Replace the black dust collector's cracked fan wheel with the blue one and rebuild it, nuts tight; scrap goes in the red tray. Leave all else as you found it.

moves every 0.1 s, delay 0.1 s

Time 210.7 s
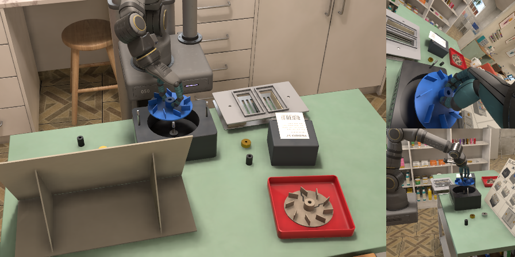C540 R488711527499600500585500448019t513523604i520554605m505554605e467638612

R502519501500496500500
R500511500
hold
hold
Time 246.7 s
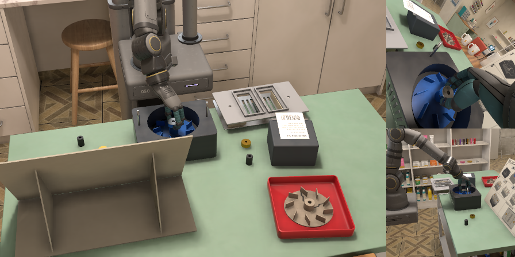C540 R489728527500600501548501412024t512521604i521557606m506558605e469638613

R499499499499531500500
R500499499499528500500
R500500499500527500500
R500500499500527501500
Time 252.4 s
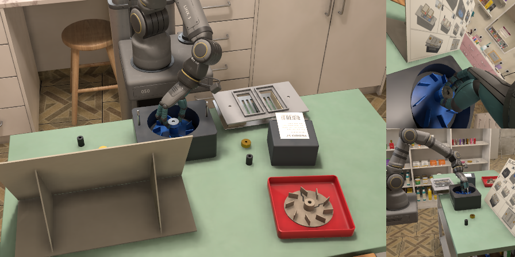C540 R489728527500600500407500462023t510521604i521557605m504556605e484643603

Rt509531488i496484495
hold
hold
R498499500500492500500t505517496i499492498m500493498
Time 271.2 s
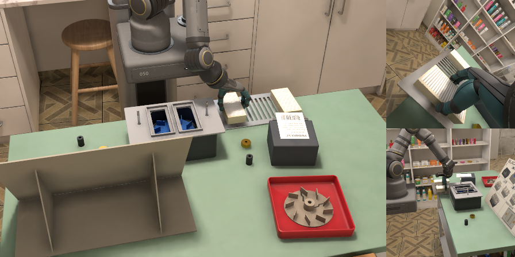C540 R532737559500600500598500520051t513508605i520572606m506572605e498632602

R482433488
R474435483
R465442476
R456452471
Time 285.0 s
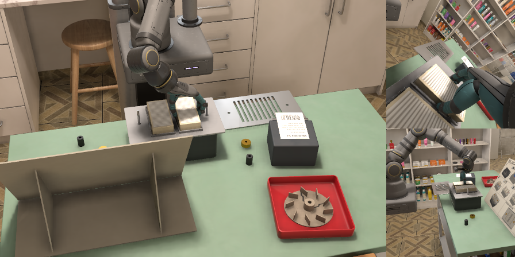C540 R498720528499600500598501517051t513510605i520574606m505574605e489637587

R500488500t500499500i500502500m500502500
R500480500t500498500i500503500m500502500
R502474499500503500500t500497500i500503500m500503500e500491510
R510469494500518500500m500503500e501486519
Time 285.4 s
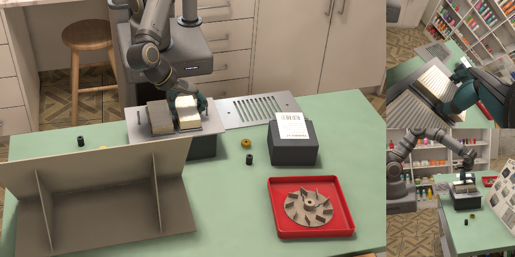C540 R498717528499600500598501517056t513508605i520576606m506576605e489636588

R523467488500534500500t500495500i500501500m500501500e503482528
R537475481500547499500i500499500m500499500e507483531
R549487476500549499500
R556501473500537499500
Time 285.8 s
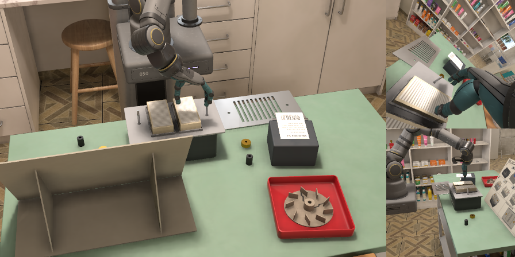C540 R504708525499600500599501489062t513503605i520578606m506578605e490631596

R559512472
R559522472500509499500
R557530473
R553538475
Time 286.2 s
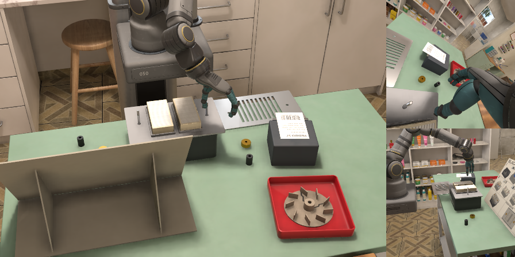C540 R521709516499600501591501458062t513502605i520577606m506577605e497634596

R547544477e524541475
R536550482e520539478
R525551487e515536481
R514543493
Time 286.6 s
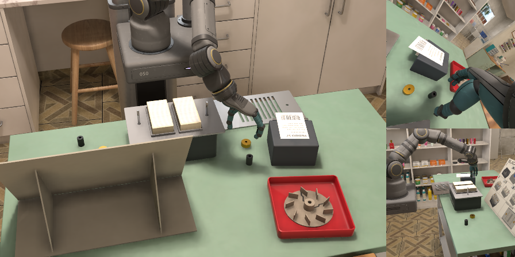C540 R537722508500600501590501457062t513502605i520577606m506577605e504646588

R506531497
R502519499
R499511500
R499506500
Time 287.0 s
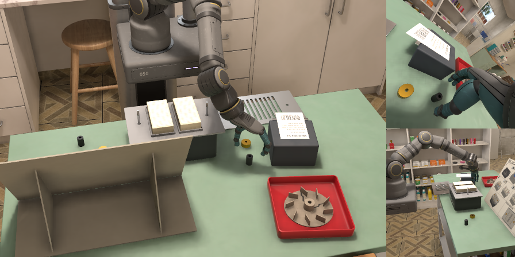C540 R540733506500600501591501458062t513502605i520577606m506577605e507653584

hold
hold
hold
hold
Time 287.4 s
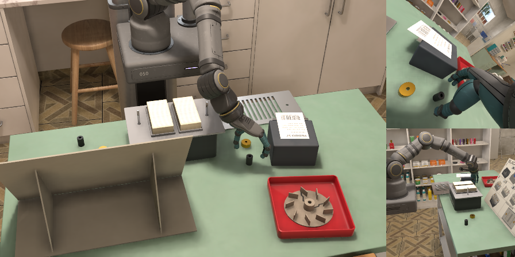C540 R540735506500600501591500458062t513502605i520577606m506577605e507654584

R499511500t500505500i500496500m500494500
R499521500t500510500i500490500m500489500
R498525500t500511500i500489500m500488500
R499521500t500510500i500489500m500488500
R499514500t500510500i500488500m500488500
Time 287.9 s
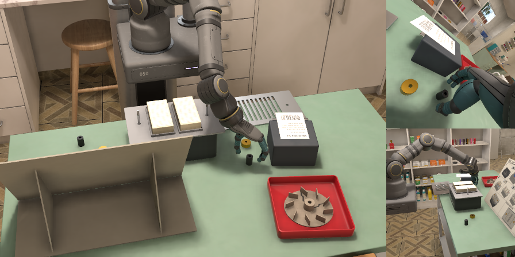C540 R540739506500600501591500458050t513508605i520571606m506570605e507656583

R499508500t500510500i500487500m500488500
Rt500510500i499487500m500488500
Rt500511500i499493500m500495500
Rt500505500i500495500m500496500
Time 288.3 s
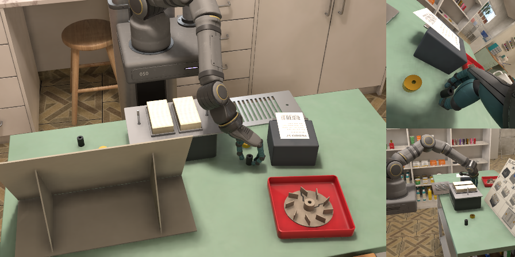C540 R540744506500600501591500458021t513521605i520555606m506554605e507657582

Rt500505500
Rt500504499i500495499m500497499
Rt501509497i499493498m499495498
Rt501511496i498493497m499494497
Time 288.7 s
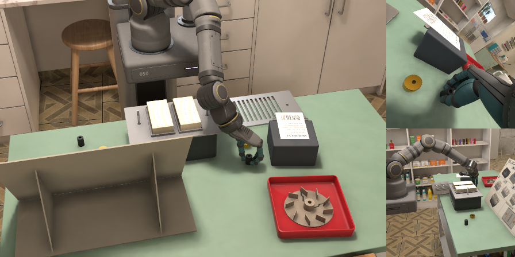C540 R540744506500600501591500458013t513526605i521551606m506551606e507657582

Rt501508497i499495498m500496498
Rt501512497i499492498m500494498
Rt501514496i499491498m500493498
Rt502515495i498491497
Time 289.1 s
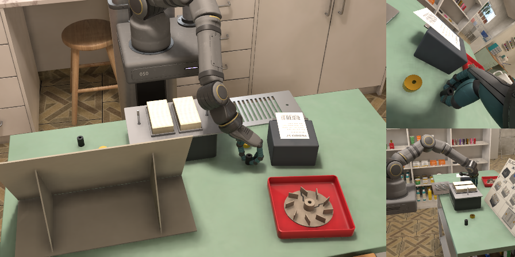C540 R540744506500600501591500458011t513526605i521550606m505549605e507657582

Rt502514496
Rt501511497i498494498m500495498
Rt501508498i499495498m500496499
Rt501507498m500497499
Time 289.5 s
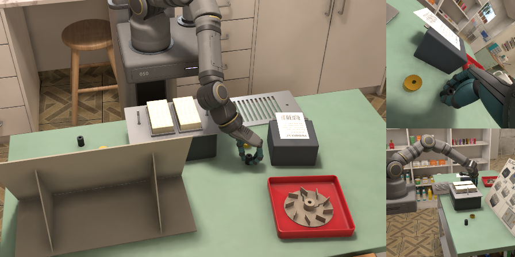C540 R540744506500600501591500458011t513526605i520549606m505549605e507657582

Rt501506499i499496499m500498499
Rt500503499i499498499m500499499
Rt500501500i499500500m500499500
Rt500499500i500501500m500501500
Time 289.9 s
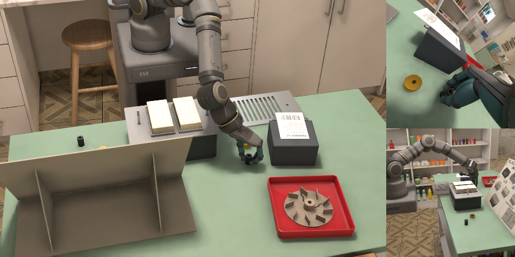C540 R540744506500600501591500458012t513525605i520550606m506550605e507657582

Rt500499500i500502500m500502500
Rt500498500i500502500m500503500
Rt500498500i500503500m500503500
Rt500493500i500509500m500509500
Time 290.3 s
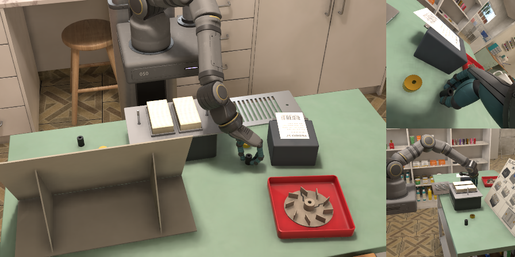C540 R540744506500600501591500458016t512523605i520552606m506552606e507657582

Rt500489500i500514500m500513500
Rt500486499i500516499m500516499
Rt500491499i500511499
Rm500506500
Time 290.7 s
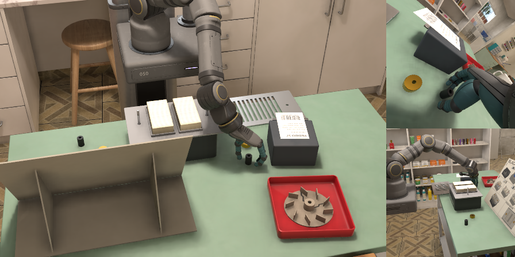C540 R540744506500600501591500458042t512512605i520567606m506566605e507657582

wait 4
R499499500
R499495500
R499489500
R500480500
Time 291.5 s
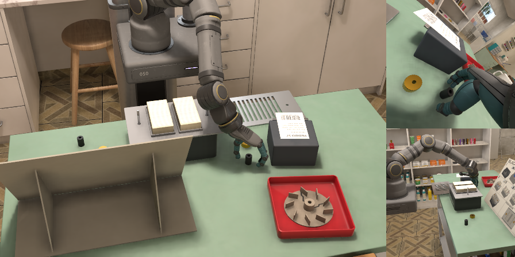C540 R540743506500600501591500458048t512509604i520570605m506570606e507657582

R500471500
R499469500
R499473500
R499485500
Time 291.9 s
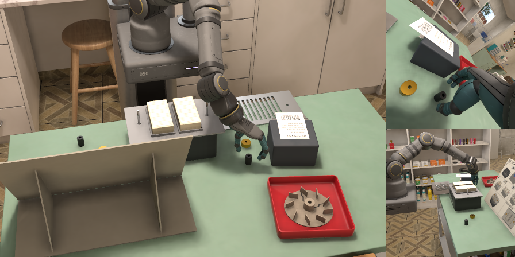C540 R540736506500600501591500458048t512509604i520570605m506570606e506653584

R499498500e503501502
R499506500
R499508500
R500507500
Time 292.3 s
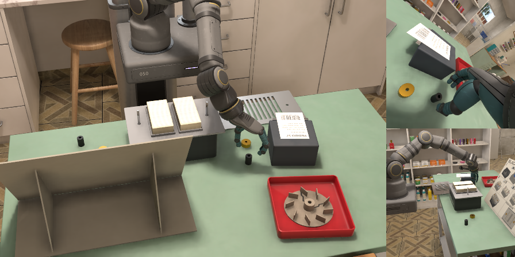C540 R540733506500600501591500458048t512509604i520570605m506570606e506652585

hold
hold
hold
hold
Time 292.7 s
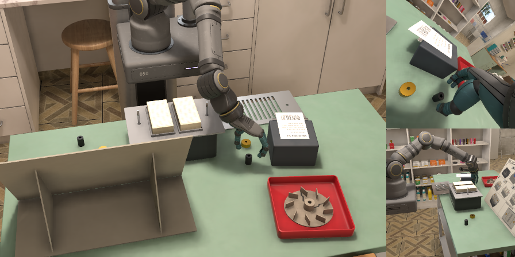C540 R540735507500600501591500458048t512509604i520570605m506570606e507653584

R498510501t500507500i500494500m500494499
R497520502t500512500i500488500m500488499
R497524502t500513500i500488500m500488500
R498521501t500511500i499488500m500488500
R498514500t500510500i499489500m500490500
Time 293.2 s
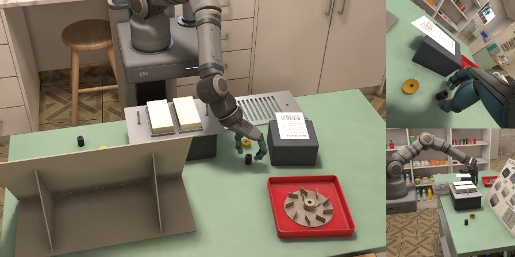C540 R540739507500600501591500458034t512516604i521562605m506562605e507655583

R499508499t500508500i500496500m500495500
R499504500t500502500i500495500m500496500
Ri500499500m500499500
Rt501505498i499496499m499496498
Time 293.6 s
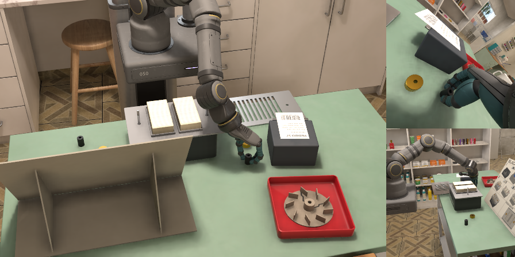C540 R540743507500600501591500458014t512526605i520552605m506552605e507657582

Rt502511496i499495498m499495497
Rt502512496i499494498m500494498
Rt501512496i499493498m500494498
Rt501511497
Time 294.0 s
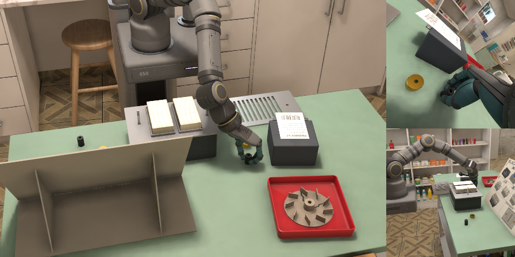C540 R540744507500600501591500458011t513527604i520551605m505551604e507657582

hold
hold
R499497500
R499491500
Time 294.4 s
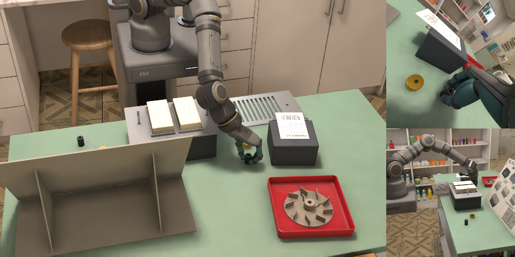C540 R540744507500600501591500458011t513527604i520550605m505550605e507657582

R498472501
R495453503
R490438507e494466522
R485433512500501500500e492462527
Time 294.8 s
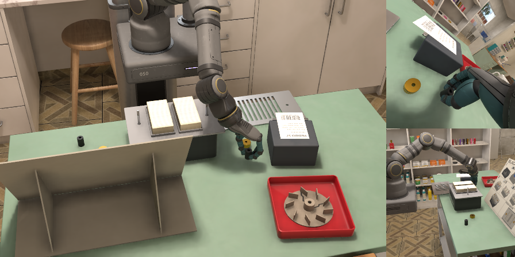C540 R539737507500600501591500458011t513527604i520550605m505550605e506653584

R479434517500503500500
R474436522500508500500
R467441527500523500500
R463447532501539500500
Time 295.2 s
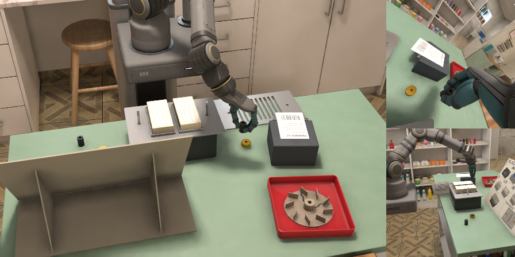C540 R534716512500600500589500455011t513527604i520550605m505550605e503640593

R461458534501547500500e473458566
R461468534501548500500e469466562
R463479531500546500500e469475553
R465494528500544500500e485487546
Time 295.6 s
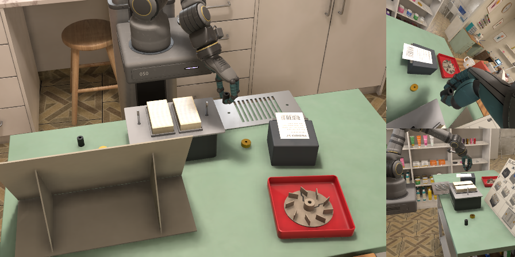C540 R523701522500600500562500421011t513527604i520550605m505550605e494626613

R471506524500539499500t500511496m500495498e506499539
R481513516500527499500
R489513508499515500500
R495511502
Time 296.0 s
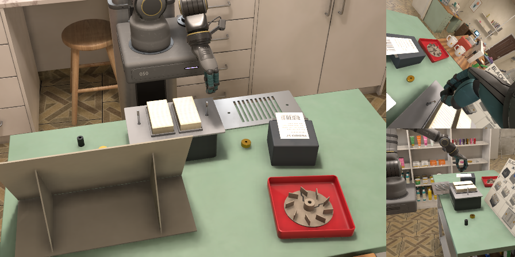C540 R514701530501600501526501404011t513527604i520550605m505550605e492623626

R498508500
hold
hold
R499500499
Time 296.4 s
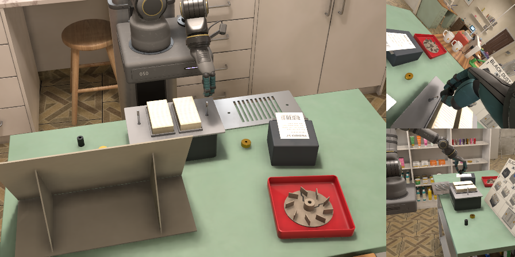C540 R512704532500600500518500402011t512527604i520550605m505550605e494624627

hold
hold
R499506500498500499500
R500511501497500498500
R500514501497500498500
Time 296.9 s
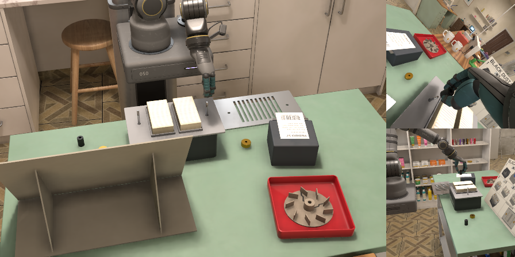C540 R512705532501600499518499402011t512527604i520550605m505550605e494624627

R499512500
R499510499
R499511499
R499515499
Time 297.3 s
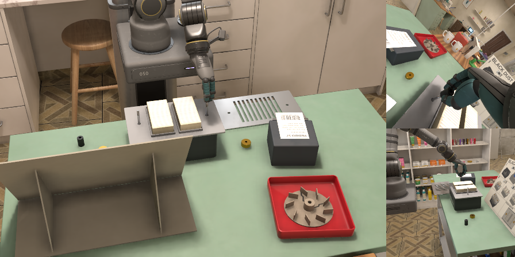C540 R512709532502600497518496402011t512527604i520550605m505550605e492623625

R499521500
R499526500
R500527500
R500522499
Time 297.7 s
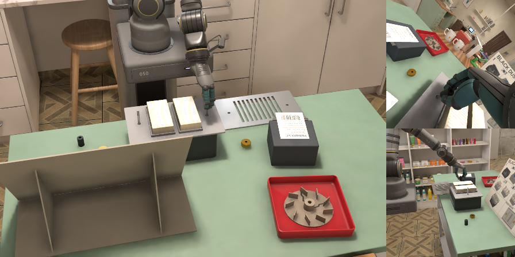C540 R512716532502600497518496402011t512527604i520550605m505550605e492623621

R500515499
hold
R499503500
R499501500
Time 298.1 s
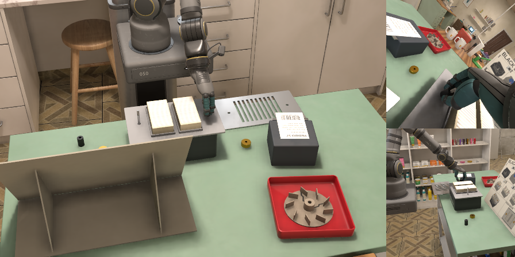C540 R512721532502600497518496402011t512527604i520550605m505550605e491624616

hold
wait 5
R500501499
hold
hold
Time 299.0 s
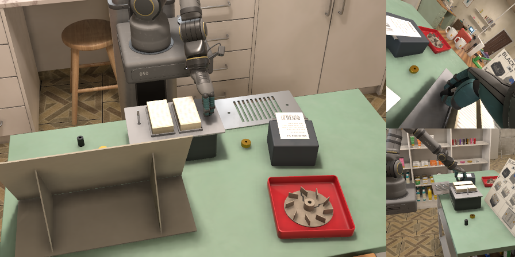C540 R512721532502600497518496402011t512527604i520550605m505550605e491624616

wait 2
R499500500t501506499i499497499m500498499
R499498500t500501500i500500501m500499500
R499494500t500499500i500501500m500501500
R499489500t500499500i500502500m500502500
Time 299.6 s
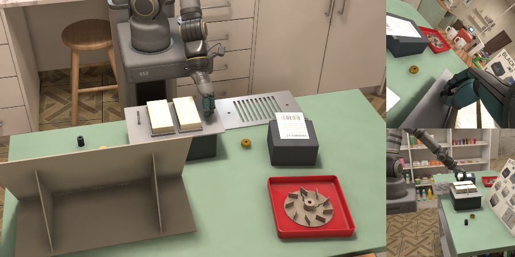C540 R512721532502600497518496402012t512526604i520551605m505551605e491624616

R500481500t500498499i500502499
R500474500t500497500i500503500m500503500
R500469499t500491500i500510500m500510500
R497466498t501486501i500515500m500515500
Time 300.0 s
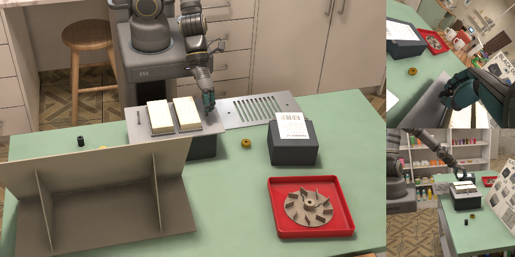C540 R512716532502600497518496402017t512524604i520553605m505553605e492623620

R485466491t501487501i500514500m500514500
R471468484m500509500
R453477477500500500500
R441486473
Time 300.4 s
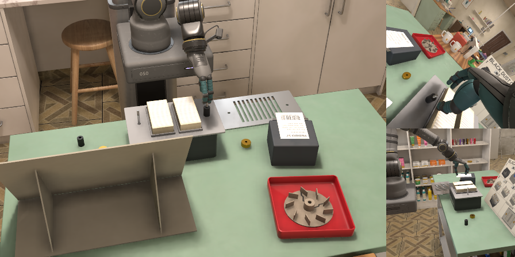C540 R509706530502600497518496402045t513510605i520568605m506568605e489622624

R432496474500501500500
R428501476500504500500
R427506481500508500500
R426510485500513501500
